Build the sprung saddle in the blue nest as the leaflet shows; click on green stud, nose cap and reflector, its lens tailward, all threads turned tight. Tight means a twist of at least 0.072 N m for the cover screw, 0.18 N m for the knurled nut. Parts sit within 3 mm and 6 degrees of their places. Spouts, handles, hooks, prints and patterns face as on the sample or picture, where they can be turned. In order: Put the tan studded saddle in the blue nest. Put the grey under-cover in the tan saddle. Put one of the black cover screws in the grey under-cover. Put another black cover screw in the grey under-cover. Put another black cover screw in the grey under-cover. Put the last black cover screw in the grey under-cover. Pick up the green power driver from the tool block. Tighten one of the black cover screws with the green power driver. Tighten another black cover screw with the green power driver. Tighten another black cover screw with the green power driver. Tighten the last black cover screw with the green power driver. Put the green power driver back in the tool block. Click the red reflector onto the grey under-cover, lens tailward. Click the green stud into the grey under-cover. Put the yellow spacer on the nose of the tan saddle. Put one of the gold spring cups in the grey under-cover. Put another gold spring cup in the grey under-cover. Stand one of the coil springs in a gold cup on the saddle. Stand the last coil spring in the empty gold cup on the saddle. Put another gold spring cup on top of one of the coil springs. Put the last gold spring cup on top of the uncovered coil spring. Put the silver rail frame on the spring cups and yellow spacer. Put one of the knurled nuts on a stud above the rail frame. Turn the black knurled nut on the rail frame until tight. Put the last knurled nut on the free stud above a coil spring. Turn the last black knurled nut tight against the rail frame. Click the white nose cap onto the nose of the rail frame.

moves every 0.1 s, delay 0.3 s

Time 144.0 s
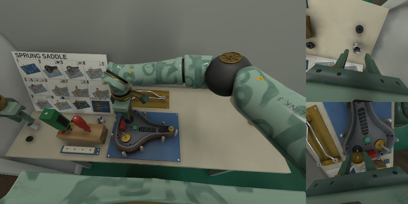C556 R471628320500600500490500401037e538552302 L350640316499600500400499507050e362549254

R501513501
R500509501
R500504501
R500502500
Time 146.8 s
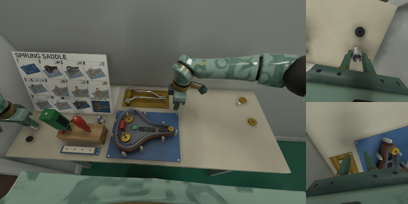C556 R526633335500600500490500401041e583551301 L351650315499600500400499507031e364554256

hold
hold
hold
hold
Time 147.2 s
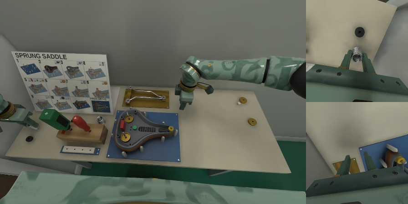C556 R532636336500600500490500401041e587552299 L351650315499600500400499507031e364554256

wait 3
R501502500 L500490499
R501503500 L500479499
L500464500
R500500499 L501452500
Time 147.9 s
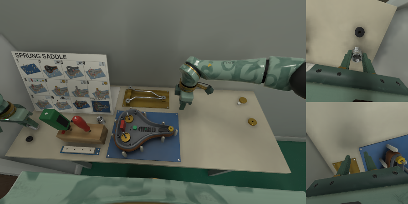C556 R532636337500600500490500401041e587552299 L351649315499600499400499507031e364554256

L504446500
L510448501500501499500
L520457505500503499500
L529467507500506499500
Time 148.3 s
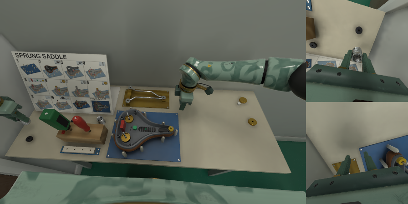C556 R532637337500600500490500401041e587552299 L351633315498600500400498507031e361546252

L531478508499511500500
L530486507499516500500
L531491507500518500500
L534493508500519500500
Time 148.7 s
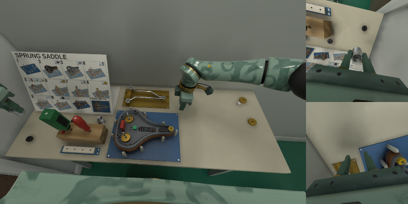C556 R532637336500600500490500401041e587552299 L360616317499600500401499513031e360538248

L537495509500519500500
L540496510500519499500
L543497509500518499500
L544498508500518500500
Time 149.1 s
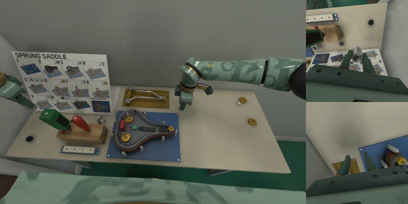C556 R532637337500600500490500401041e587552299 L374612321498600500408499540031e361541251

L542498505500518500500
L542498503500519500500
L542499500500519499500e509510519
L542498497500518499500
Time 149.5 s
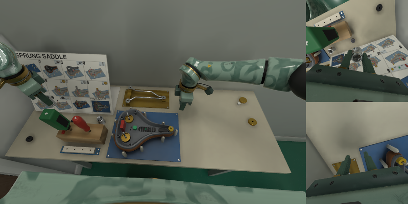C556 R532637336500600500490500401041e587552299 L393611325499600500423499563031e363547258

L542498494500518500500
L542498492500519500500
L541499489500519500500
L540499486500518500500
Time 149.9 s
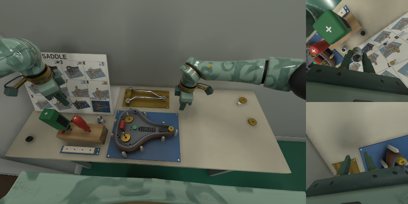C556 R532637336500600500490500401041e587552299 L411611325499600500443500582031e367552266

L540498484500518499500
L540498481499519499500
L540498478499519500500
L539498477500518500500
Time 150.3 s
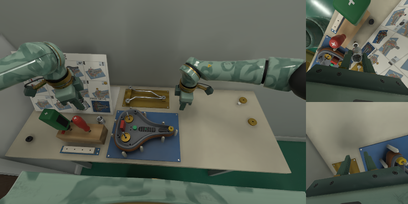C556 R532637336500600500490500401041e587552299 L428610320499600501468499595031e372557274

L538499477500518500500
L538499476499519500500
L538498476499518500500
L537499477500518500500
